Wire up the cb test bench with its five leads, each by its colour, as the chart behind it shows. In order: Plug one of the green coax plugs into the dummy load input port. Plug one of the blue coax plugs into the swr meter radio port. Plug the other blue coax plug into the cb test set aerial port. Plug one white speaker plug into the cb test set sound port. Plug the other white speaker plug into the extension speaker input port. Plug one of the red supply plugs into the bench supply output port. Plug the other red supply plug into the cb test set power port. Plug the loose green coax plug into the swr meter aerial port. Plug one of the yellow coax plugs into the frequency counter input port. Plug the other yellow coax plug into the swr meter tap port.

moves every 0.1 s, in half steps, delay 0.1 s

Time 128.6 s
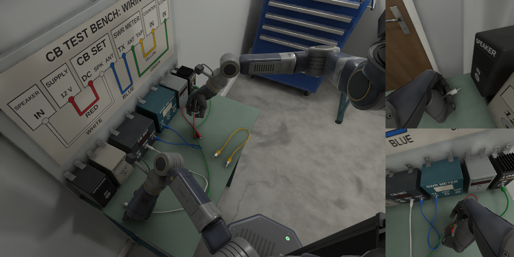C553 R503660387479570432441547566012t517528606i517566608m506543574r490540566l479539560e608609405 L450684309457589516534500594000t518463605i519444607m507456565r490459558l478459553e528644264

L503492497
L503482497m500499499r500499499l500499499
L501472497t503482489i504518488m500499499
L501470497t502486492i503514491m500499498r500499498l500499498
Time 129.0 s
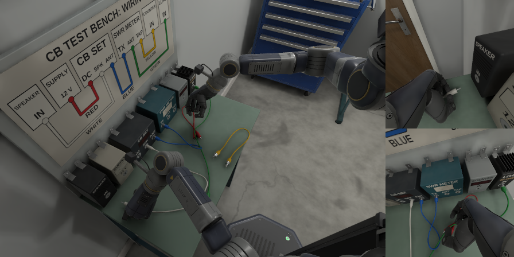C553 R502661387479570432441547566012t517528606i517566608m506543574r490540566l479539560e608609405 L451682309457589516534500594000t518463605i519444607m507456563r490459557l478458551e528644264

L501472497t502490495i502510494m500499498
L501476497t502491495m500499499r499499499l500500499
L499484498
hold
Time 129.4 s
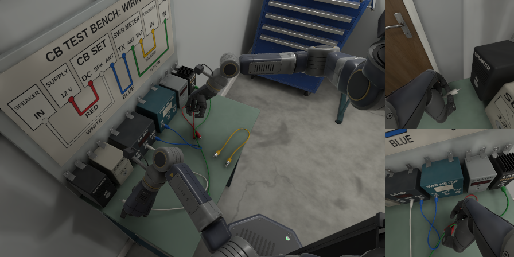C553 R503660387479570432441547566012t517528606i517566608m506543574r490540566l479539560e608609405 L451676309457589516534500594000t518463606i519444607m507454561r490458555l478458550e528643264

hold
hold
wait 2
L500494496505502496500
L500488494509506490500
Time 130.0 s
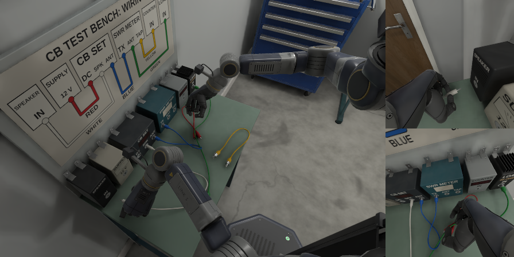C553 R502661387479570432441547566012t517528606i517566608m506543574r490540566l479539560e608609405 L451676309458589516534499594000t518463606i519444607m507454561r490457555l478458550e527643264

L500488489515508484500
L501492487520510480500
L499496487522512479500
L495500491524514478500
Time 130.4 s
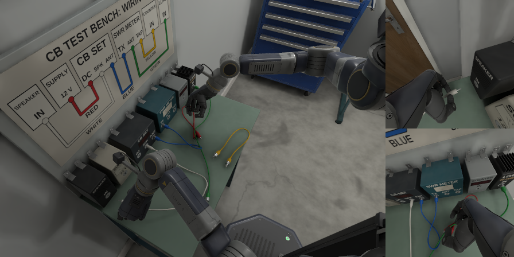C553 R502660387479570432441547566012t517528606i517566608m506543574r490540566l479539560e608609405 L451674308471591530539483590000t518463606i519444607m507454561r490457555l478458550e528644262

L484504498521514477500
L473508502517514478500
L469510508515510484500
L469510510511506489500
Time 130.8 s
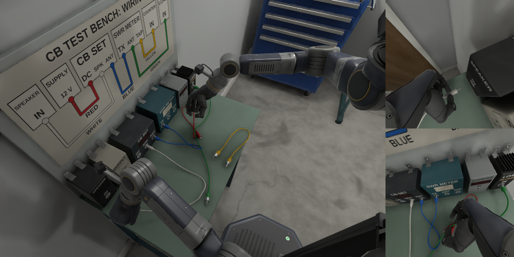C553 R502660387479570432441547566012t517528606i517566608m506543574r490540566l479539560e608609405 L447675309489589545543463582000t518463606i519444607m507454561r490457555l478458550e525643261

L483504506
L496498500
hold
hold
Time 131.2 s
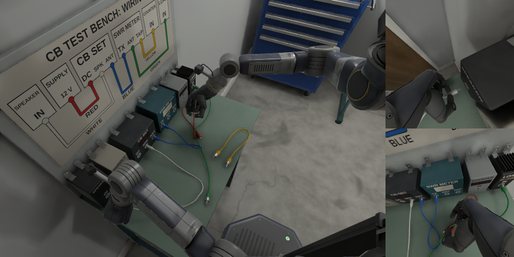C553 R502661387479570432441547566012t517528606i517566608m506543574r490540566l479539560e608609405 L444676310493587548544459580000t518463606i519444607m507454561r490457555l478458550e522641263

L494498502
L487496505
L485496506
L489498504
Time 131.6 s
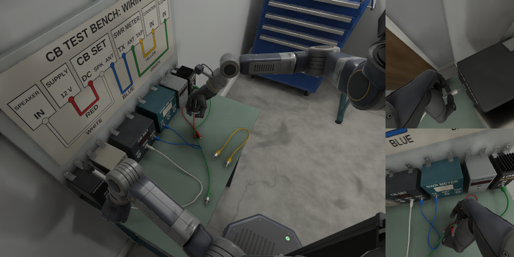C553 R502660387479570432441547566012t517528606i517566608m506543574r490540566l479539560e608609405 L442676311493587548544459580000t518463606i519444607m507454561r490457555l478458550e521640263

L493498503501500502500
L494496502
L494498502
L493498503
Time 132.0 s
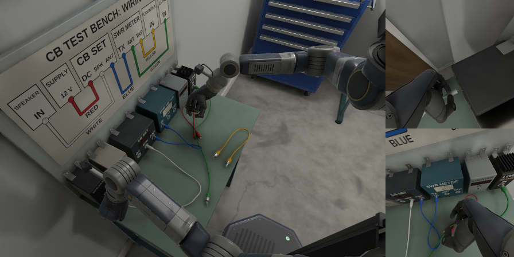C553 R502660387479570432441547566012t517528606i517566608m506543574r490540566l479539560e608609405 L440676312492587548544460580000t518463606i519444607m507454561r490457555l478458550e519639264

Lt502489495i502511493m500501501r500499501l501500501
Lt503487493i503513491
Lt503484491i503516489
Lt503482490i502518487
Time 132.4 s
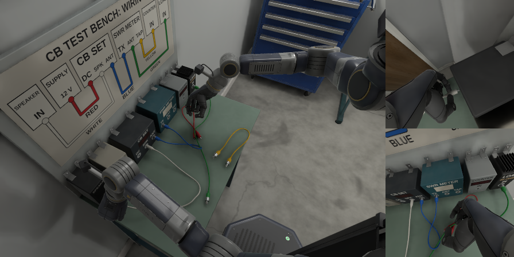C553 R502660387479570432441547566012t517528606i517566608m506543574r490540566l479539560e608609405 L440676313492587548544459580000t518463606i520444608m507455562r490457556l478458551e518639265

Lt504480488i504519486
Lt504478486i505521484
hold
L498500501
L496502501
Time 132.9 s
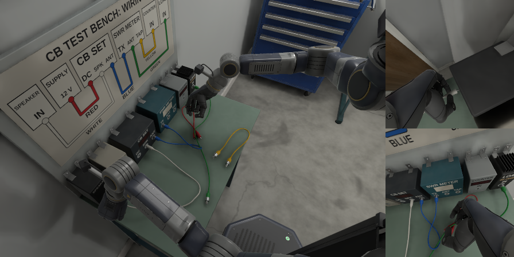C553 R503660387479570432441547566012t517528606i517566608m506543574r490540566l479539560e608609405 L440676313492587548544460580000t518463606i519444608m507455562r490457556l478458551e518639265

L493500505
L493498505t505480487i505519485
L491496505i505520485
L488496507t504478486i505521484
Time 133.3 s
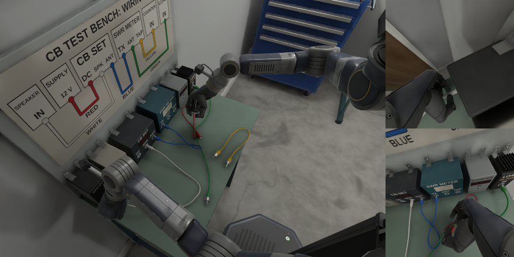C553 R503660387479570432441547566012t517528606i517566608m506543574r490540566l479539560e608609405 L439676314492587548544460580000t518463606i519444607m507455562r490457556l478458551e518638265

L486496508t504478486
L484496508
L486498509
L487496511
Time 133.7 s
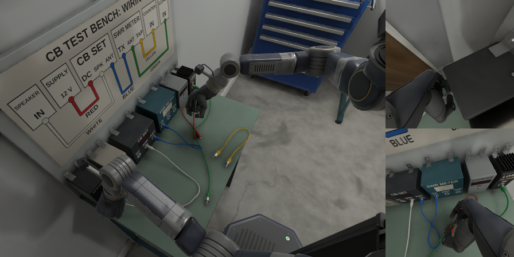C553 R503660387479570432441547566012t517528606i517566608m506543574r490540566l479539560e608609405 L438676314492587548544460580000t517463605i519444607m507455562r490457556l478458551e516637266

L486494509
L486492508t504479485
hold
L488496509
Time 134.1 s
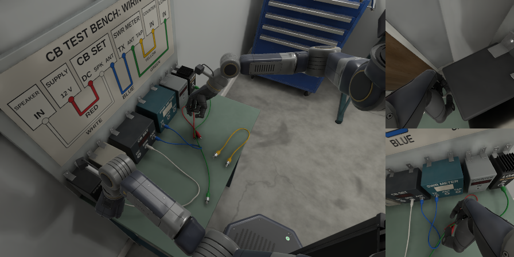C553 R503660386479570432441547566012t517528606i517566608m506543574r490540566l479539560e608609405 L438676314492587548543460581000t516462605i519444608m507455562r490457556l478458551e516637267

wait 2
L493498505
L498498501
L501500497
L504500494
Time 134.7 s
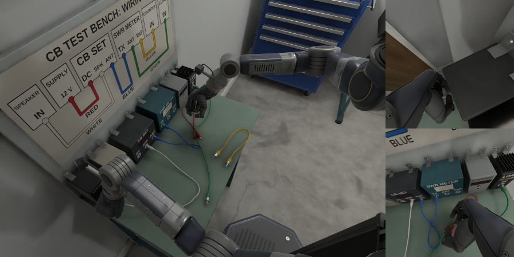C553 R503660387479570432441547566012t517528606i517566608m506543574r490540566l479539560e608609405 L437676314492587548544459580000t515462605i519444608m507455562r490457556l478458551e516637267

L504500494
hold
Lt503482488i504518487m500499500r500500499
Lt503486492i503514491m500499499r500499498l500500499
Lt502491495i502510494
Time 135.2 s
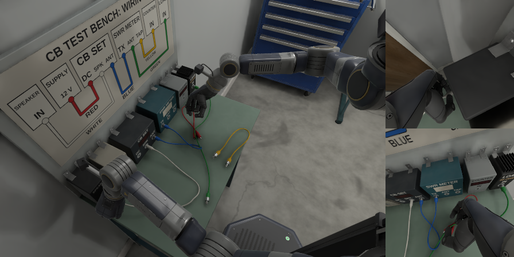C553 R502661387479570432441547566012t517528606i517566608m506543574r490540566l479539560e608609405 L438676314492587548544460580000t517463605i519444608m507455562r490457556l478458551e517638266

L501500497t501497498i501504498r500499500
L499500498t500501500i500499500m500501501r500501501l500500501
Lt500502500i500498500m500501501
Lt500503500i499497500
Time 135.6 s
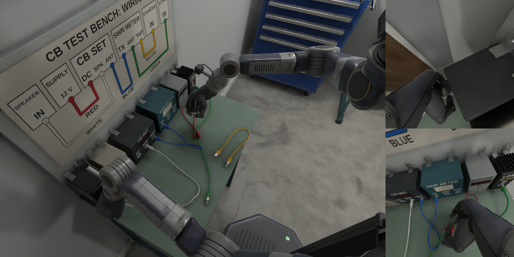C553 R503660387479570432441547566012t517528606i517566608m506543574r490540566l479539560e608609405 L438676314492587548544460580001t517465606i519443608m507455562r490457555l478458550e517638266

Lt500504502i499496500
L499498498t500505501i499494500m500501505r500501502l500500501
L501484491t501504501m500501506r500502506l501502503
L504470483t501501500m500499507r500501505l501503506
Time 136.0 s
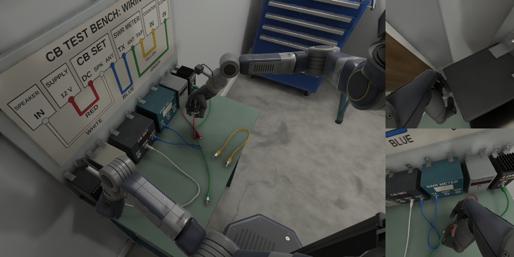C553 R502661387479570432441547566012t517528606i517566608m506543574r490540566l479539560e608609405 L437676314492587548544460580008t516469607i518438608m507456565r490458557l477458551e517638266

L512468481500504504500m500500506r500503505l501502504
L522470479497506510500m500500505r500502504l501501505
L535472480494510517500m500501504l501500504
L546474480491512523500r500500502l501501503
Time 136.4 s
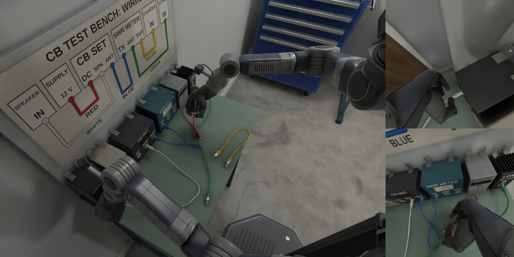C553 R502660387479570432441547566012t517528606i517566608m506543574r490540566l479539560e608609405 L441669310489587547549463579009t517470607i518436608m507456572r490461563l479461557e519640264

L552474480490514525500r500499501
L552474480490514525500r500499501
L543480484493512520500r500499501
L528488489494508513500
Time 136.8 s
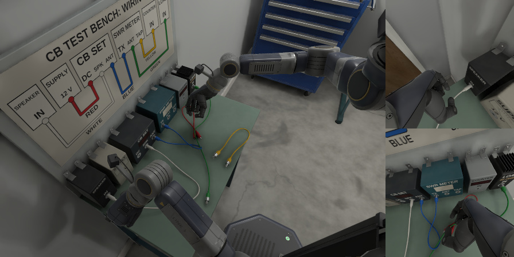C553 R503660387479570432441547566012t517528606i517566608m506543574r490540566l479539560e608609405 L451664306477588543562479576009t517470607i518436608m507457574r490460565l479461559e531646257

L512494493
hold
L501500497500500500500
hold
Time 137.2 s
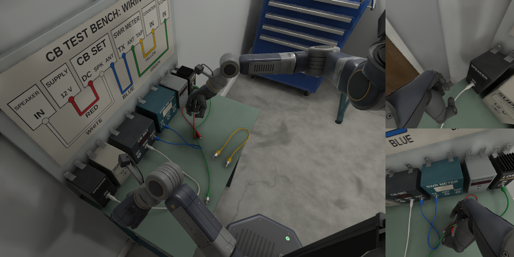C553 R502661387479570432441547566012t517528606i517566608m506543574r490540566l479539560e608609405 L453663305475588541565483575009t517470607i518436608m507457574r490460566l479461559e535648254

R503498497501500502500t500503500i500497500 L501496497t500502500i500498500
R503496501501506504500t501504499i501495498m500500499r500500499l500500499 L492486490506504500500
R502496506502516506500t500502500i500498500m500500501r499500500l500499500 L483474483511508502500t500502500
R502496510503524507500t501504499i501495498m500500499r500500499l500500499 L472458472518510502500
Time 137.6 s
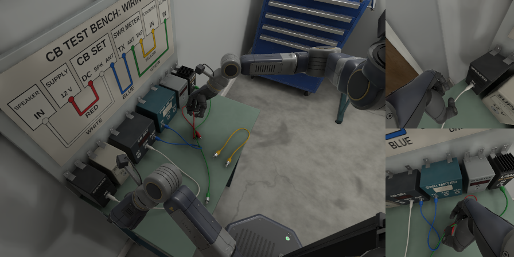C553 R502660387476570433443546568008t517530606i518563607m506543574r490540566l479539559e609610405 L452661304476586544566481573011t517471607i518434608m507457574r490460566l479461559e535648254

R502498510502530510500t500500501i500501501m500500501r500500501l500500501 L465444464521512498500e477496490
R501498513503534514500t500502499i500496499m500500499r500500499l500500499 L462438461523514498500
R501500513504534516500t500498501i500502501m500500501r500500501l500500501 L463444465521514498500
R501502513504534516500 L470456473517510500500
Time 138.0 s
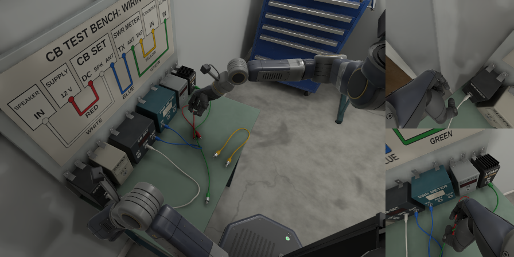C553 R502660391455568442456540581005t517532606i518561607m506543574r490540565l478539559e615614402 L445649297481578559572470562012t517472607i518434608m507457574r490460566l479461559e531647252

R501504513503534514500e516544464 L482470481513506499500
R501504515505534513500e512546459 L492484490506504500500
R502504516507534512500
R502506516508536510500i499500500
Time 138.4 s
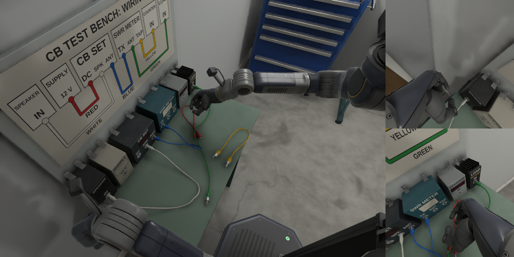C553 R501661395435564458474534591008t518530607i518563608m506543575r490540566l478539560e619624393 L441643295484574566575466557012t517472607i518434608m507457574r490460566l479461559e527645252

R500506517510536509500 L501500497
R500506517510536505500
R500508517511536500500e471538458
R500510517513536495500e463528469
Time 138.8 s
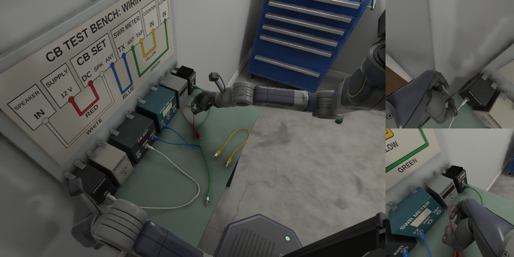C553 R500662400424562481498527596008t518530607i518563608m506543575r490540566l478539560e618636381 L441643295484574565575466557012t517472607i518434608m507457574r490460566l479461559e527645252

R501510519512534493500e457522478
R501510519511534489500e450512493
R501512519509534484500
R500512517506532481500
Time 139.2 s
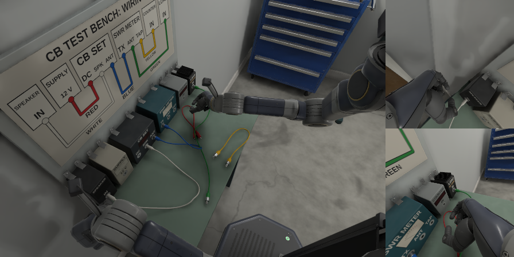C553 R500665405427568506525518595008t518530607i518563608m506543575r490540566l478539560e609641376 L441643295484574565575466557012t517472607i518434608m507457574r490460566l479461559e527646252

R498510518503530480500
R498510516502530478500
R499512515500530478500
R501514515498528477500
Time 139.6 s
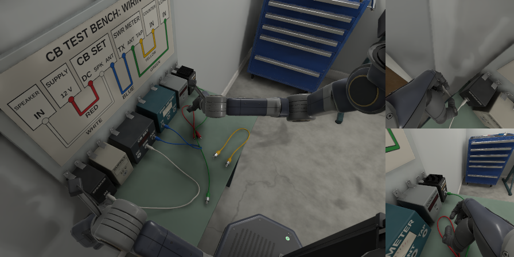C553 R500668410442578523548510587008t518530607i518563608m506543575r490540566l478539560e595638379 L441643295484574565575466557012t517472607i518434608m507457574r490460566l479461559e527646252

R499516515496528478500e431470516
R499518515495528481500
R501518515495528482500
R502518510497522486500
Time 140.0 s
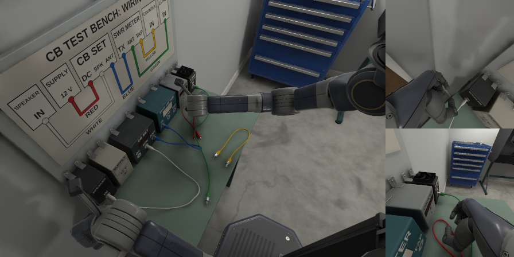C553 R500673413461587531567503574008t518530607i518563608m506543575r490540566l478539560e581633382 L441643295484574565575466557012t517472607i518434608m507457574r490460566l479461559e527645252

R500512506498516490500
R501506504
hold
R504500499500500500500
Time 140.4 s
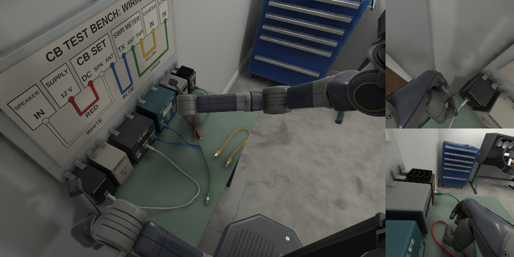C553 R500675415469589534574500567008t518530607i518563608m506543575r490540566l478539560e573630381 L441643294484574565575466557012t517472607i518434608m507457574r490460566l479461559e527645252

hold
hold
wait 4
R500512511
R499526520
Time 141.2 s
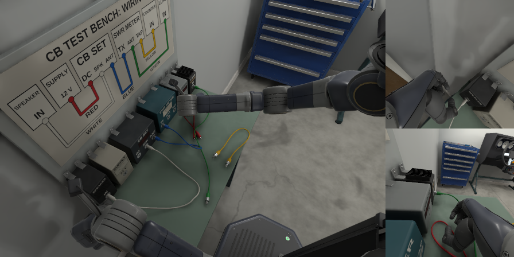C553 R501676415470589534574500567008t518530607i518563608m506543575r490540566l478539560e573630381 L441643294484574565575466557012t517472607i518434608m507457574r490460566l479461559e527645252

R497528520
R498526516
R499524509
R503520503
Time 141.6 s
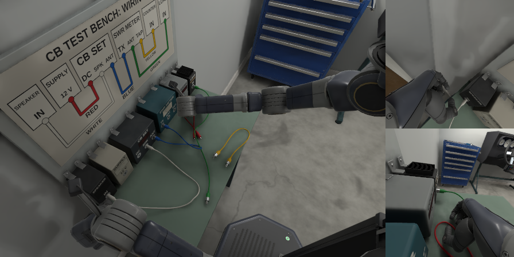C553 R500682420470589534574500567008t518530607i518563608m506543575r490540566l478539560e572630380 L441643295484574565575466557012t517472607i518434608m507457574r490460566l479461559e527645252

R504510499
hold
R502502499t499504500i500496500
Rt499505500i500495500
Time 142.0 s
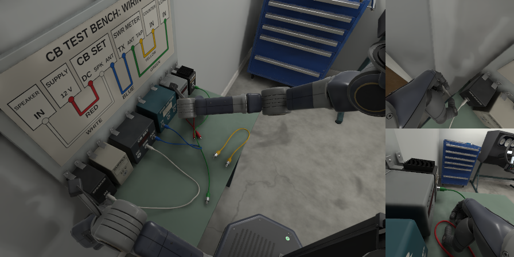C553 R500684420469589534574500567008t518530606i518563608m506543575r490540566l478539560e572630380 L441643294484574566575466557012t517472607i518434608m507457574r490460566l479461559e527645252

hold
Ri501495500
Ri501495500
Rt500501500i501495500
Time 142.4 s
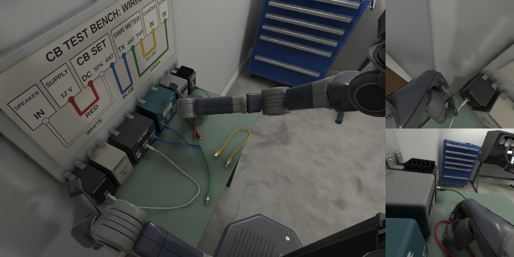C553 R500684420469589534574500567000t518535606i519558608m506543575r490540566l478539560e572630380 L441643294484574565575466557012t517472607i518434608m507457574r490460566l479461559e527645252

Rt499502500i500495500
Rt499503501i500495500
Rt499503500i500495499
Rt500503500i501495499
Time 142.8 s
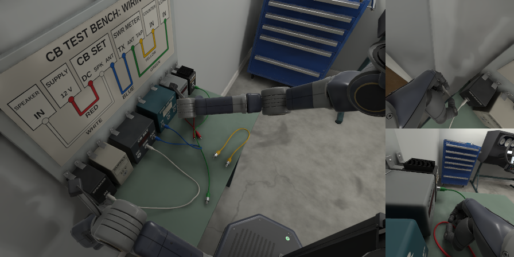C553 R500684420469589534574500567000t518537606i519552608m506543574r490540566l478539560e572630380 L441643294484574565575466557012t517472607i518434608m507457574r490460566l479461559e527645252

Rt500504500
Rt500500499i500499499
Rt501510494i502490493m500500498r500500498l501500498
Rt502519488i504482486m500500497r500500497
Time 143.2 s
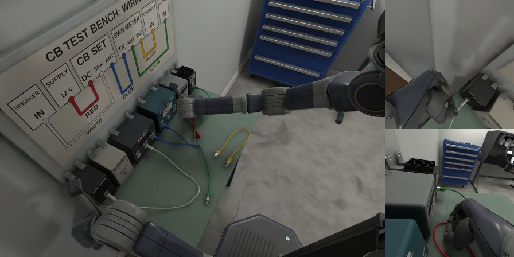C553 R500684420469589534574500567000t518537607i519552609m506543574r490540566l478539560e572630380 L441643294484574566575466557012t517472607i518434608m507457574r490460566l479461559e527645252

Rt504525483i506478481m500500497l501500497
Rm500500497r500500497l501500497
Rm500500497r500500497
Rt503523483m500500497r500500497l501500498
Rm500500497r500500497l500500498
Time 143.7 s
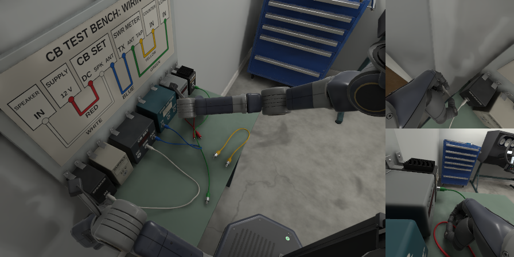C553 R500684420470589534574500567000t518539606i519551608m506543570r490540562l479539556e572630380 L441643294484574565575466557012t517472607i518434608m507457574r490460566l479461559e527645252

Rm500500497l500500498
Rm500500497r500501497l500500498
Rm500500497l500501498
Rm500500497r500501498
Rt503523483m500501498l500501498
Rm500501498r499501499l500501499
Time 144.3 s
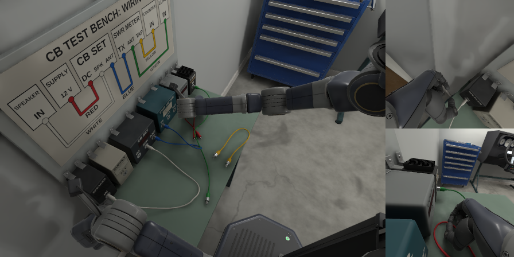C553 R500684420470589534574500567000t518539606i519551608m507544564r490541558l479540552e572630380 L441643294484574565575466557012t517472607i518434608m507457574r490460566l479461559e527645252

Rl500501499
Ri506478481m500501499r500501499l500501499
R502498499r500501499
R504482499501494502500r500502499
R506460500501488504500e526500518
R509444501503484503500t503520486i505480484
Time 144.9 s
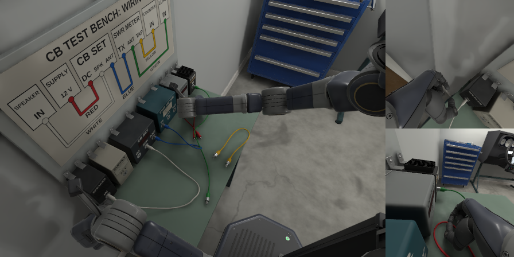C553 R500684420469589534574500568000t518539606i519551608m507545563r490542556l478542551e573631380 L441643294484574565575466557012t517472607i518434608m507457574r490460566l479461559e527645252

R510438503503482503500t502516490i504484488m500500498r500501498l500501499
R509438501503482503500t501512493i503487491
R508438499504482505500i503488491m500500499r500501499
R506440498504480505500m500500501e531496518
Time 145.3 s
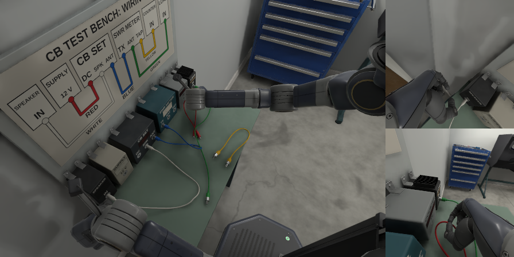C553 R501670420462587531563500577000t518538606i519551608m507545561r490544555l478542550e581631384 L441643295484574565575466557012t517472607i518434608m507457574r490460566l479461559e527645252

R507440495503478503500r500500501l501500501e529492519
R505440492503476503500e528494517
R504440488502474506500e527494515
R502438484502472506500
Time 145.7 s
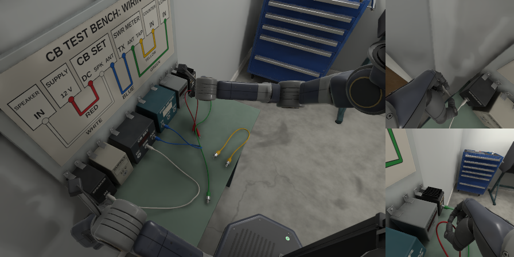C553 R502657419455585526550500587000t518538606i519551608m507545562r490544555l478543550e587630388 L441643295484574565575466557012t517472607i518434608m507457574r490460566l479461559e527645252

R502438482501470504500l500499500
R501440480501470504500
R501438480502470506500e523486517
R500438478500470506500e522484519
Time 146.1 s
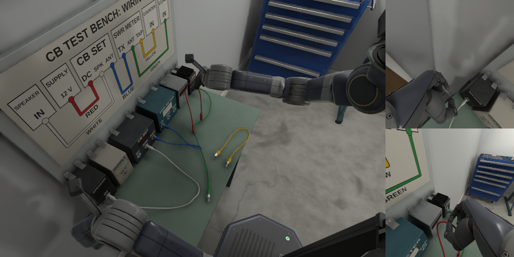C553 R502644415447584516530500596000t518538606i519551608m507545562r490544556l478542550e593629390 L441643295484574565575466557012t517472607i518434608m507457574r490460566l479461559e527646252

R500440478500470504500e519484516
R500440477501468504500e515484516
R498442473501468504500e513484517
R495446470500470504500e508482516
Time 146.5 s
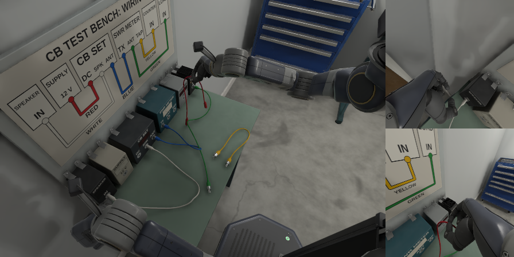C553 R501631410442582504507500600000t518538606i519551608m507545562r490544556l478542550e598625394 L441643295484574565575466557012t517472607i518434608m507457574r490460566l479461559e527645252

R494448468498470505500e504480516
R494448466500470504500e502480516
R494448466500470504500e499480515
R491448465500468504500e495478515
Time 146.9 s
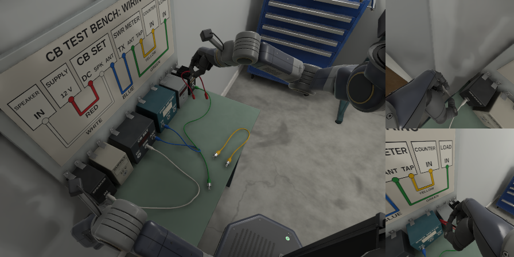C553 R500619403440580490484500599000t518538606i519551608m507545562r490544556l478542550e599621398 L441644295484574565575466557012t517472607i518434608m507457574r490460566l479461559e527646252

R488450457500468504500e490478514
R479460444499474503500e473480513
R469474430499480503500e458482507
R463488424499488503500e449486502
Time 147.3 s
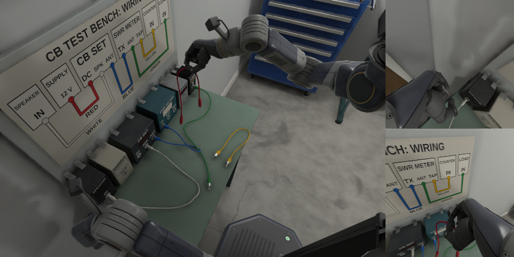C553 R497609393442578477462500593000t518538606i519551608m507545562r490544556l478542550e596617401 L441643295484574565575466557012t517472607i518434608m507457574r490460566l479461559e527645252

R461500421500492500500e441488497
R459504421500494500500e436490490
R459504421500496500500e435490486
R461506421500496500500e433488483
